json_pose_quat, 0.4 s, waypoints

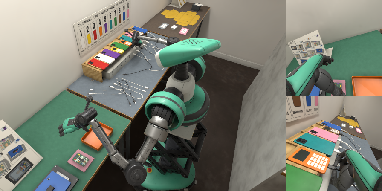R 645 -571 111, 34 -3 -94, -6 -100 1, 3, tips 15 33 106, 19 58 107, 7 45 63, -10 43 56, -22 42 51. L 436 428 203, 7 -16 -98, -91 -42 0, 96, tips 15 12 123, 21 -106 124, 4 -106 125, -13 -107 122, -28 -104 102. Base. Camera -65 763 1014, 27 -64 -72, -89 -45 6
{"right": {"position": [0.645, -0.571, 0.111], "rotation": [0.008, 0.984, -0.029, 0.174], "gripper": 0.003, "thumb": [0.015, 0.033, 0.106], "index": [0.019, 0.058, 0.107], "middle": [0.007, 0.045, 0.063], "ring": [-0.010, 0.043, 0.056], "little": [-0.022, 0.042, 0.051]}, "left": {"position": [0.436, 0.428, 0.203], "rotation": [0.049, 0.840, -0.535, 0.074], "gripper": 0.096, "thumb": [0.015, 0.012, 0.123], "index": [0.021, -0.106, 0.124], "middle": [0.004, -0.106, 0.125], "ring": [-0.013, -0.107, 0.122], "little": [-0.028, -0.104, 0.102]}, "base": [0.000, 0.000, 0.000]}

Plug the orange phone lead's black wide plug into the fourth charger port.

{"right": {"position": [0.634, -0.557, 0.129], "rotation": [0.006, 0.985, -0.017, 0.174], "gripper": 0.012, "thumb": [0.016, 0.028, 0.106], "index": [0.018, 0.066, 0.107], "middle": [0.006, 0.044, 0.071], "ring": [-0.010, 0.041, 0.061], "little": [-0.021, 0.040, 0.058]}, "base": [0.000, 0.000, -0.001]}
